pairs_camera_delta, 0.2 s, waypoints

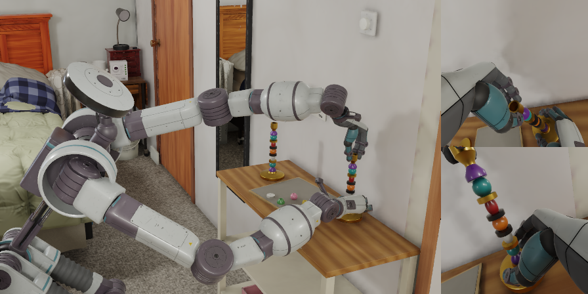R 484 225 2098, 11 25 96, 99 -11 -9, 59, tips 21 18 153, 30 97 155, 6 97 154. L 481 28 2024, 0 94 35, -73 24 -64, 19, tips 22 -35 153, 34 -76 155, 9 -73 154. Base. Camera 1787, 0 -94 -34

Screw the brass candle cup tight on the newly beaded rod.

R: position x=+0 y=+8 z=+4 rotation rx=-0.3 ry=-0.4 rz=+0.8 grip=+2 thumb thumb_x=-3 thumb_y=-2 thumb_z=+0 index index_x=+0 index_y=-1 index_z=+0 middle middle_x=-2 middle_y=+1 middle_z=+0 | L: position x=+1 y=+1 z=+0 rotation rx=-0.5 ry=+7.0 rz=+2.6 grip=-15 thumb thumb_x=+1 thumb_y=-24 thumb_z=-7 index index_x=-2 index_y=+13 index_z=-4 middle middle_x=-1 middle_y=+9 middle_z=-4 | base forward=+0 left=+0 turn_left=+0.0
